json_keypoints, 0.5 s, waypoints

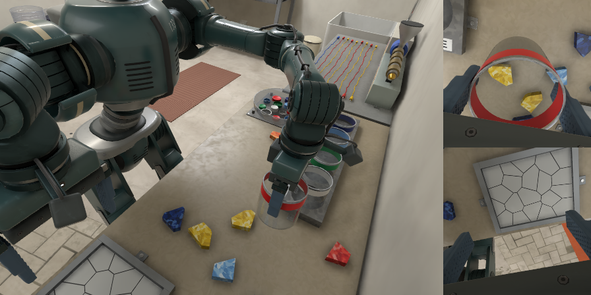R 305 -373 257, 0 0 -100, 1 -100 0, 110. L 504 -73 183, 0 0 -100, 0 -100 0, 85. Base. Camera 559 -448 585, -37 68 -64, 85 53 7
{"right": {"points": [304.8, -373.1, 376.8, 304.2, -308.1, 256.9, 305.4, -438.1, 256.8]}, "left": {"points": [503.8, -72.6, 303.2, 504.1, -125.2, 183.2, 503.6, -20.0, 183.2]}, "base": [0.0, 0.0, 0.000]}

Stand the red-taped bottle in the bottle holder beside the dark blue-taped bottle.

{"right": {"points": [305.0, -373.2, 376.5, 304.4, -308.2, 256.5, 305.6, -438.2, 256.5]}, "left": {"points": [486.3, -72.3, 304.4, 486.2, -123.5, 184.3, 485.6, -20.9, 184.5]}, "base": [-0.2, 0.0, 0.000]}
